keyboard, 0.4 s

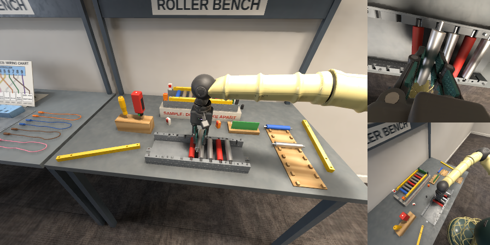R 70 443 473, 1 100 -2, 97 -1 -24, 23. Base. Camera 542, 0 61 80, 100 0 0

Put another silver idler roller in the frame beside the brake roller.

> a61 f17 w1 q6 x23
